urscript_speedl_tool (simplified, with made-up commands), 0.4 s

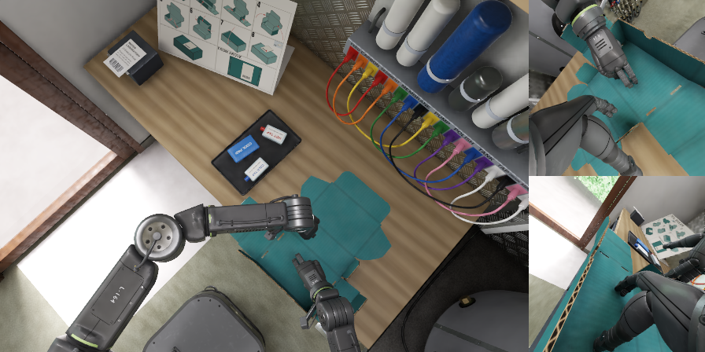R 117 1045 -53, 4 100 4, -49 -1 87, 74, tips 12 -5 105, 20 82 105, 5 81 105, -8 33 55, -18 33 49. L 84 969 88, -27 89 38, -69 -45 57, 81, tips 13 11 103, 19 -89 104, 5 -90 106, -8 -34 55, -18 -33 51. Base. Camera 1059, 0 98 22, 100 0 0

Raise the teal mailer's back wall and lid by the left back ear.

right: speedl(in_tool([0.000, 0.000, 0.000, 0.00, 0.00, 0.00]), a=5)
right: rq_move(27)
right: set_thumb([0.002, 0.004, 0.001])
right: set_index([0.000, 0.000, 0.000])
right: set_middle([0.002, 0.004, 0.001])
right: set_ring([0.000, 0.000, 0.000])
right: set_little([0.000, 0.000, 0.000])
left: speedl(in_tool([-0.003, -0.004, 0.002, 0.00, 0.00, 0.00]), a=5)
left: rq_move(1)
left: set_thumb([0.000, 0.000, 0.000])
left: set_index([0.000, 0.000, 0.000])
left: set_middle([0.000, 0.000, 0.000])
left: set_ring([0.000, 0.000, 0.000])
left: set_little([0.000, 0.000, 0.000])
set_base([0.000, 0.000, 0.000])
